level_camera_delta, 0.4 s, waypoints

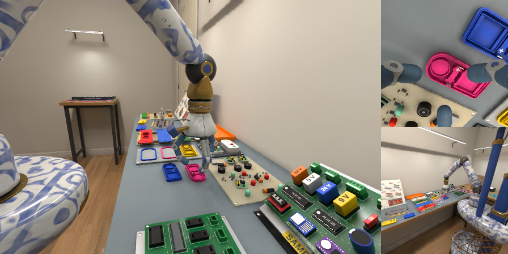R 25 224 437, 0 100 1, -26 -1 97, 54, tips 0 -35 136, 30 17 137, -31 18 136. Base. Camera 265, 0 26 97, 100 -2 0

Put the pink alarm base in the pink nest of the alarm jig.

R499528501499500500499t500500500i500499500m500500500 B500500500
